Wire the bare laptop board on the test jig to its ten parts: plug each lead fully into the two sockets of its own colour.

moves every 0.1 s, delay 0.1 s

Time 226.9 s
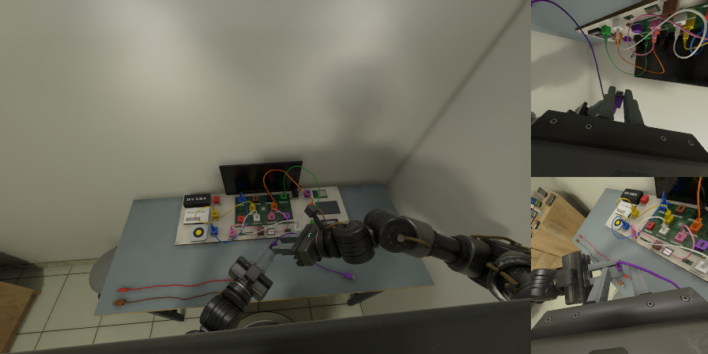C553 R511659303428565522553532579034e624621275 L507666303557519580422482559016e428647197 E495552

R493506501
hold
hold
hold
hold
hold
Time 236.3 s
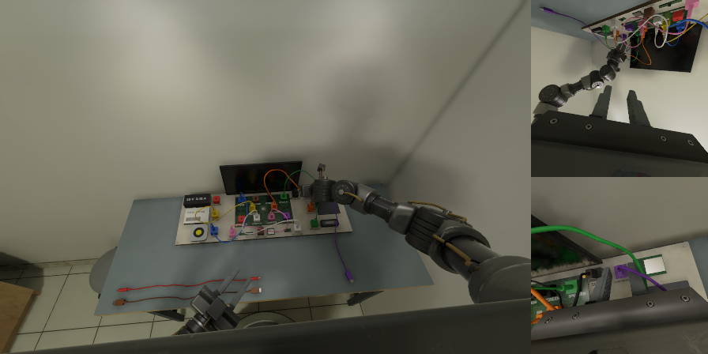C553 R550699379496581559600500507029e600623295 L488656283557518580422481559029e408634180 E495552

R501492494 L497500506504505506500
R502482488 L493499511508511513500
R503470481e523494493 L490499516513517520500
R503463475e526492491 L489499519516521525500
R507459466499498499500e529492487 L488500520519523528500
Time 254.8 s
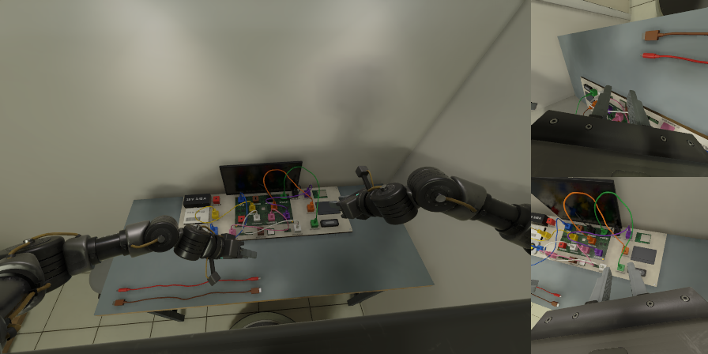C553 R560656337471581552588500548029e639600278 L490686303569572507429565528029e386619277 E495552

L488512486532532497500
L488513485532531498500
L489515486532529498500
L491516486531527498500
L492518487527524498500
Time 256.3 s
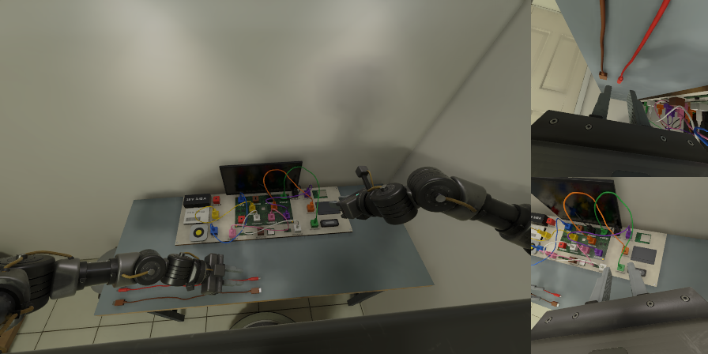C553 R560656337471581552588500548029e639600278 L482702292579561504494501600029e381621270 E495552

L514512501
L519516501500500501500
L518515502
L517514501
L513511500
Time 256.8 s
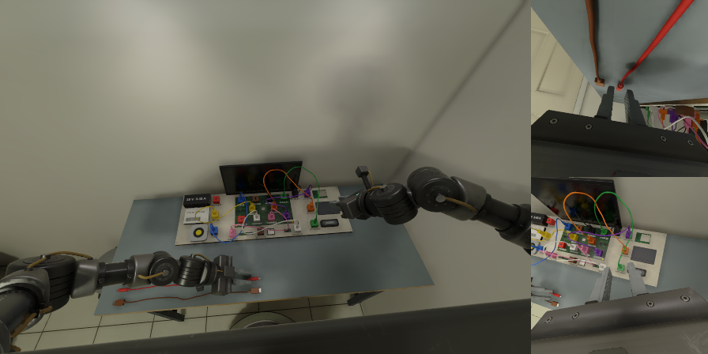C553 R560656337471581552588500548029e639600278 L489709292578562504494501600020e388625271 E495552

L509507500
L505504500
L504503500
hold
hold
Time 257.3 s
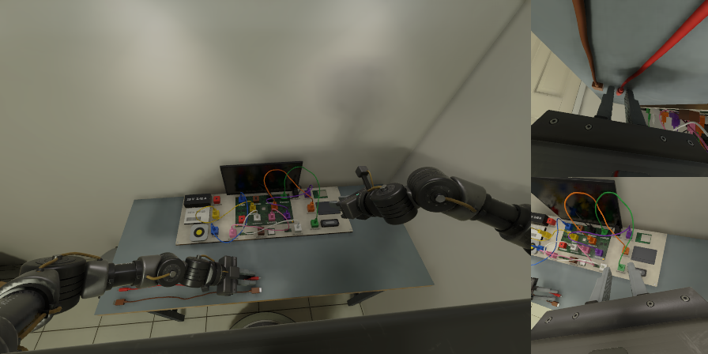C553 R560656337472581552588500548029e640600279 L493711293578562505494500600019e393627272 E495552

L504503500499500500480
hold
hold
hold
hold
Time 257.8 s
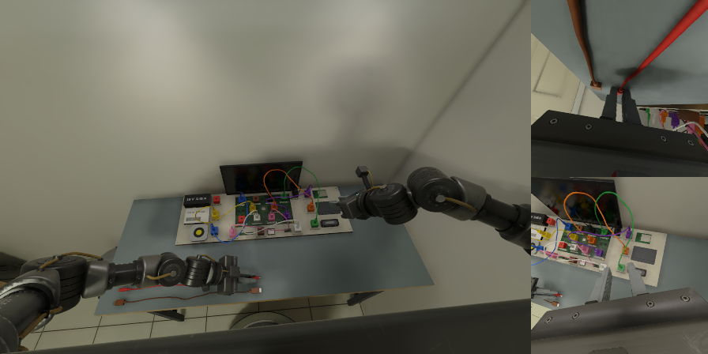C553 R560656337471581552588500548029e640600278 L493711293579562505493501600010e393628272 E495552

hold
L501500498
L501495498
L501486500
L500477501
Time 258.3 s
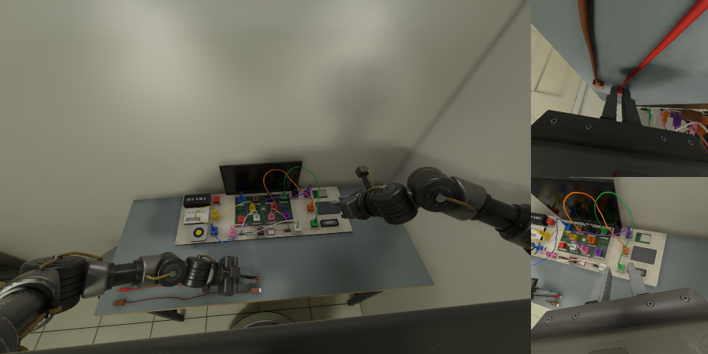C553 R560656337471581552588500548029e639600278 L493709292578562504494501600009e392627272 E495552

L499478500
L499488499
L500497500
hold
hold
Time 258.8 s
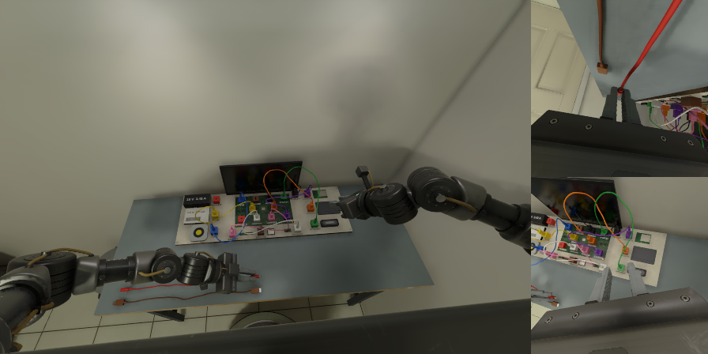C553 R560656337471581552588500548029e640600278 L493703292578562504494501600009e389624273 E495552

hold
L504487504498498499500
L510474509495496498500
L520465517490491496500
L529464524484485494500
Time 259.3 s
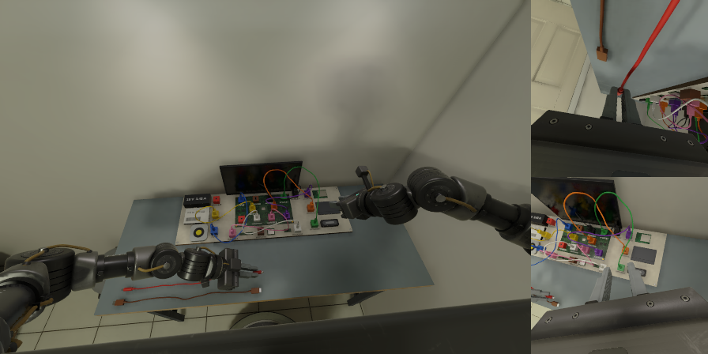C553 R560656337471581552588500548029e640600279 L496696295579561505490506599009e389623274 E495552

L538466532479480491500
L542469536476476490500
L545474538474474489500
L546476539473473488500
L546479540473472487500
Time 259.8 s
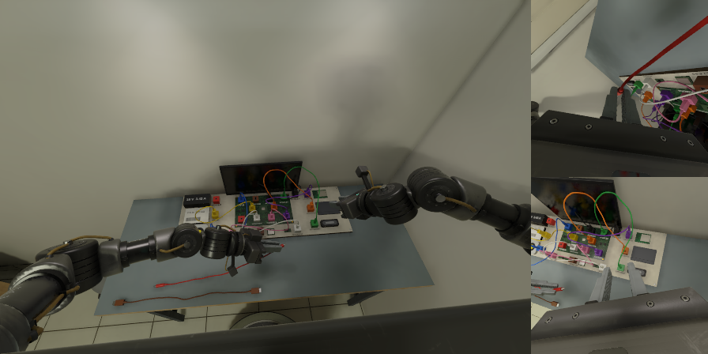C553 R560656337471581552588500548029e639600278 L516680311585551514459547578009e399626279 E495552

L547478540473471487500
L544477540474472487500
L539475540475473485500
L514474539477474484500
L487474537477474483500
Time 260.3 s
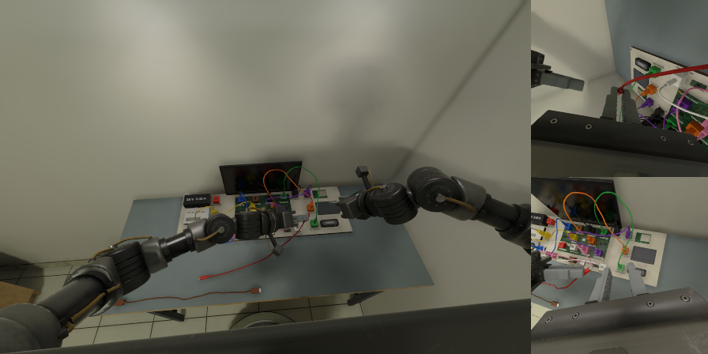C553 R560656337471581552588500548029e639600278 L538669332585541533450583524009e421633280 E495552

L459481531477476483500
L444490523478477483500
L437496520478478483500
L437498519476478482500
L439501519475478483500e471501481
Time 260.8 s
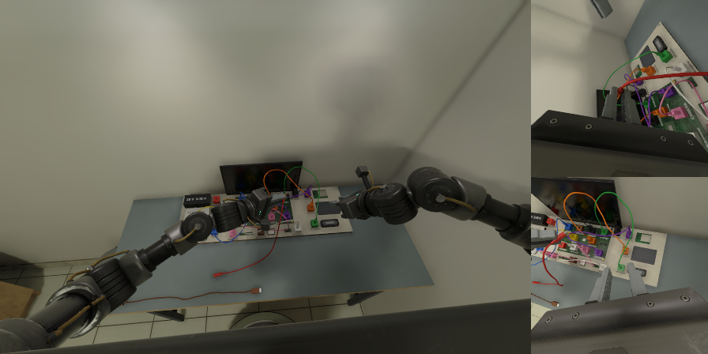C553 R560656337471581552588500548029e640600278 L515662346578535552478593470009e414637271 E495552

L440504519474477485500e474499484
L438507520472475486500e477497487
L440509520471474486500
L441512520470473487500
L442516520470472488500
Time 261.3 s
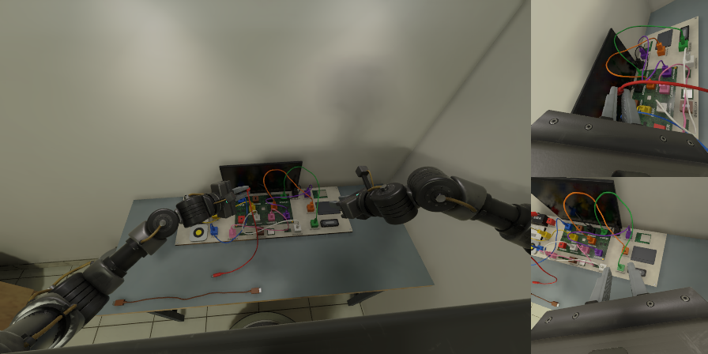C553 R560656337471581552588500548029e640600278 L484665356563545564523568430009e401637263 E495552

L445522520470471490500
L448527520471471490500
L453534519472471491500
L458541518473472492500
L469544515477476493500
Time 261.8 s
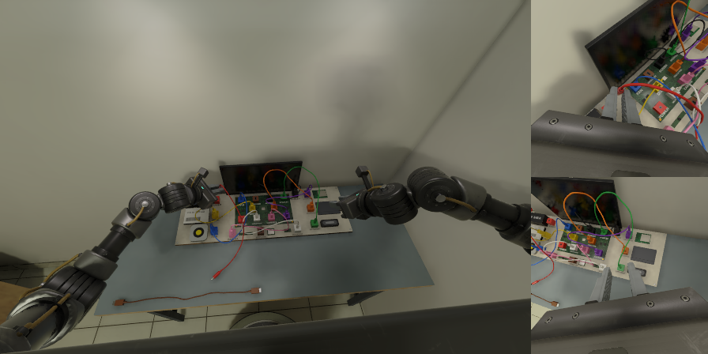C553 R560656337471581552588500548029e639600278 L458678366541568561568522430009e399634266 E495552

L480542511483482495500
L490535507489488497500
L495525505494492498500
L497514503497496499500
hold
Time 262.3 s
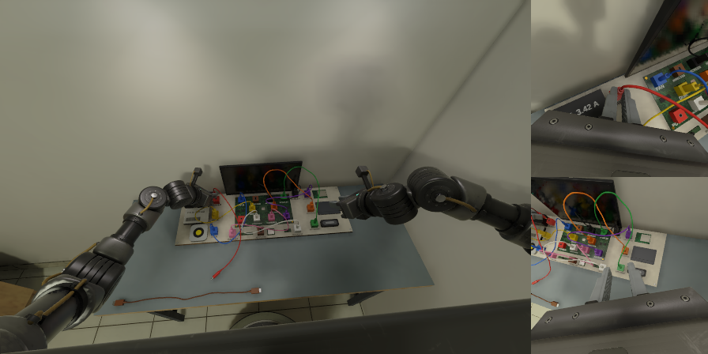C553 R560656337471581552588500548029e639600278 L450696371532579552584501446009e407633274 E495552

L499501500500499500500
hold
hold
hold
L500502500
L500505500
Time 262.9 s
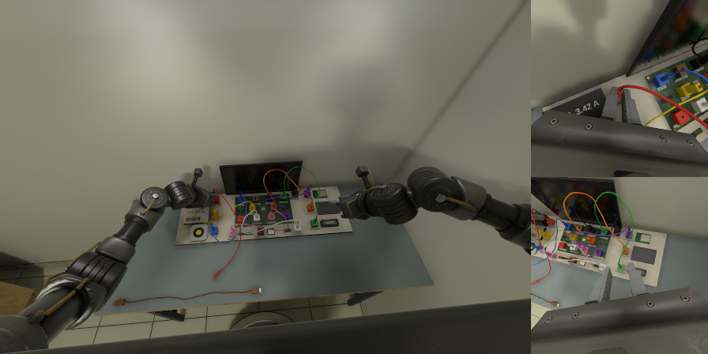C553 R560656337471581552588500548029e639600278 L450697371531579552585501447009e408633274 E495552

L500506500
L500505499500499500500
L499505500
L499507500499500501500
L500506500
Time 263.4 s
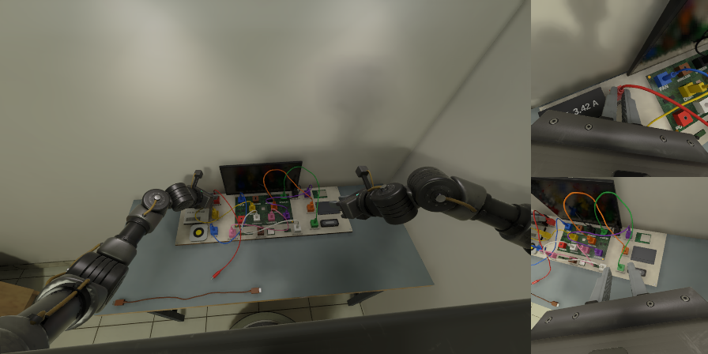C553 R560656337471581552588500548029e639600279 L450699371531579553585501448009e409634274 E495552

hold
hold
L499508500
L500510500498500500500
L500512500498500501500
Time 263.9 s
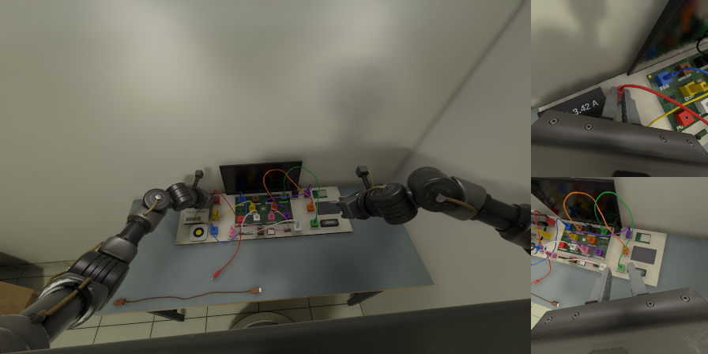C553 R560656337471581552588500548029e639600279 L450700371531579552585501448009e409634275 E495552

L500515500497500502500
L500515500
L500512499498500501500
hold
hold
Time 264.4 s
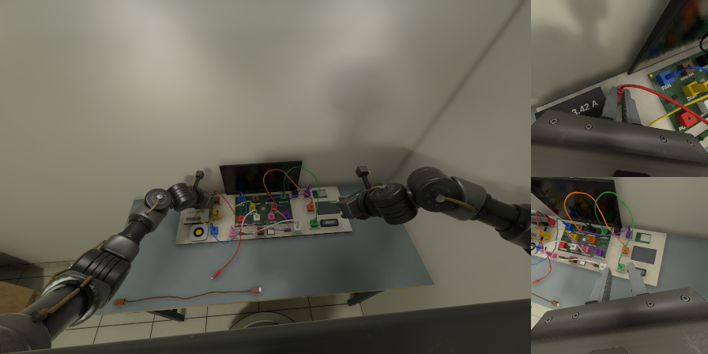C553 R560656337471581552588500548029e639600279 L449701372531580552585501448009e410633277 E495552

hold
L500506499499500500500
L500502500500500499500
L500500500
hold
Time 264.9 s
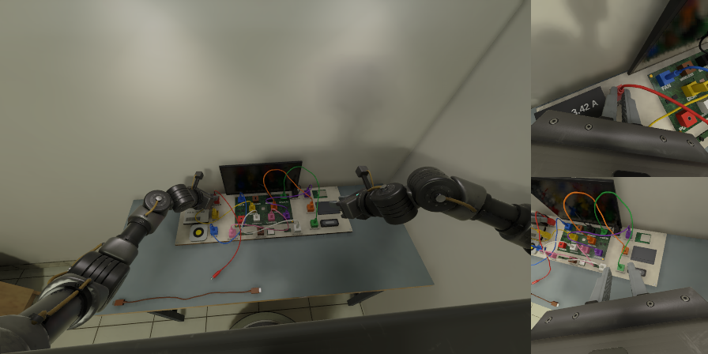C553 R560656337471581552588500548029e639600278 L449701371531579553585501448009e409634274 E495552

hold
L501499500500500500520
hold
hold
hold
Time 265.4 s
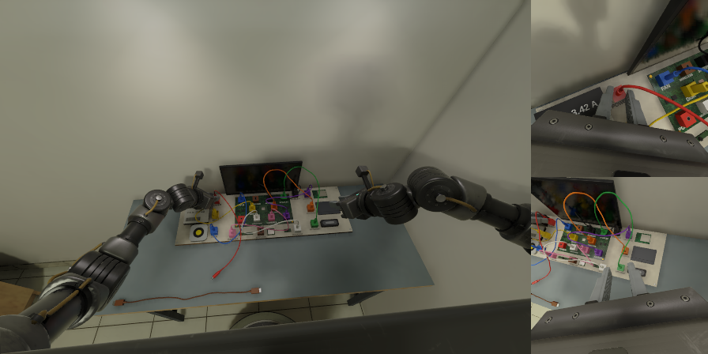C553 R560656337471581552588500548029e639599278 L450701371531579552585501448029e410634274 E495552

R498500499500499500500 L499499499
R487499494500494500500 L497492495
R475499489500488500500 L494484490
R468498485500484500500 L492472484
R467497485500482500500 L491465479501500500500
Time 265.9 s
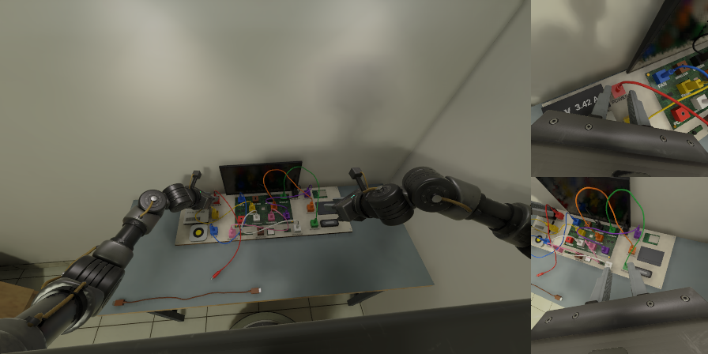C553 R553656334466581548582500557029e637601280 L448696368531579552585501448029e407634272 E495552

R467497484500482500500 L493462475504499501500
R470498486500484500500 L497466471507498502500
R481499490 L501471466509497503500
R493499496500497500500 L502477460510498505500
L505485452509500510500
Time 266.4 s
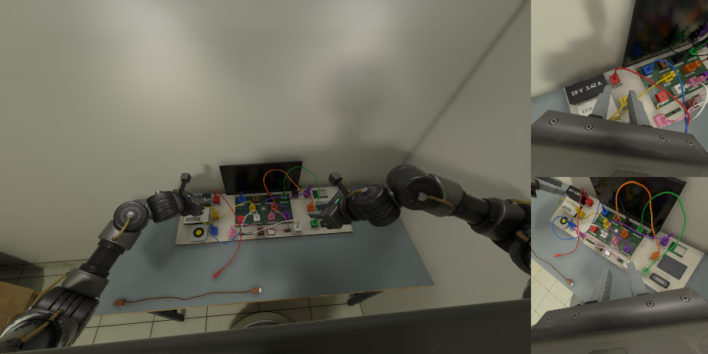C553 R540655328456581539566500575029e632604286 L446679354527575561587509451029e397637257 E495552

L507491446507502515500
L508498445502504520500
L508502446496506523500
L508507447488507522500
L508511447483507520500
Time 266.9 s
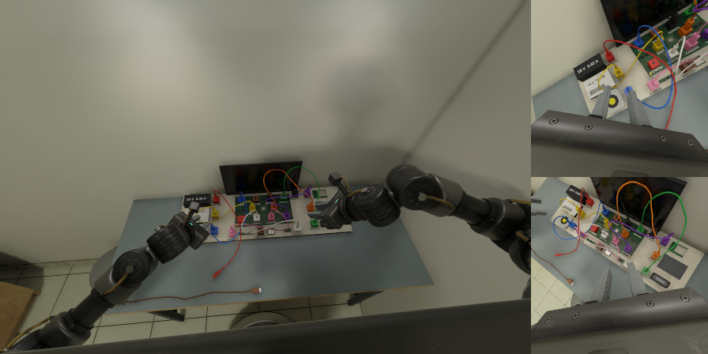C553 R540655328456581539566500575029e631604286 L449676328508577563576536446029e392640238 E495552

L508513451480505514500
L508514455479503508500e576530453
L508518455478500501500e583523451
L507519459479498496500e574511462
L505526462479497492500e572505468
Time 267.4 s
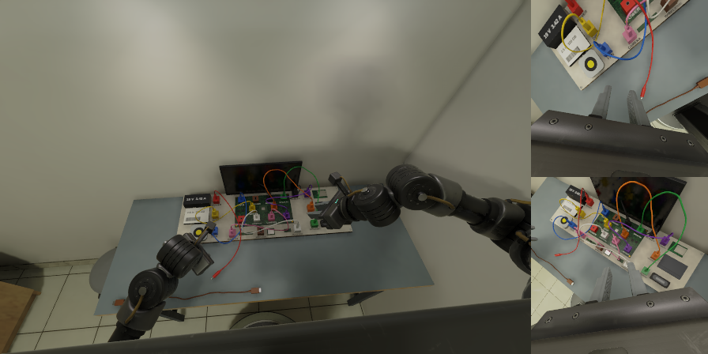C553 R540655328456581539566500575029e631604286 L452683304498594533567525430029e417649221 E495552

L504529468482497491500e560499478
L504529478487498493500
L503526486492498496500
L502517494
L500507498
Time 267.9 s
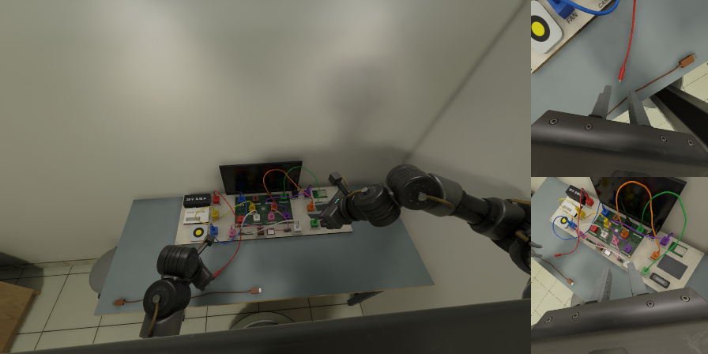C553 R540655328456581539566500575029e631604286 L454696292509599510571501430029e444650209 E495552

L500502500500500500500
hold
hold
hold
L500510501500501500491
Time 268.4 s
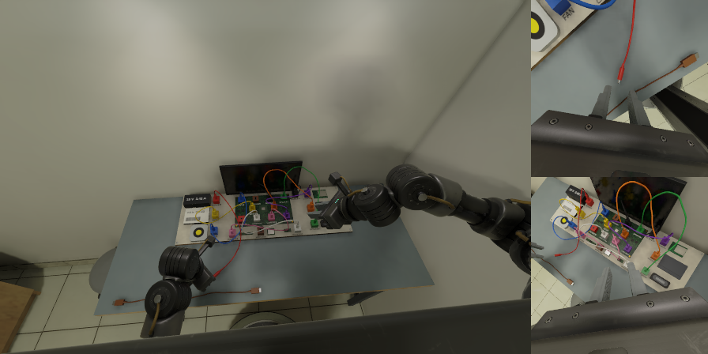C553 R540655328456581539566500575029e631604286 L455697292509599510571500430029e444650209 E495552

L501520502
L501526502500501500500
L501526502500501500500
L501522502
L501517502
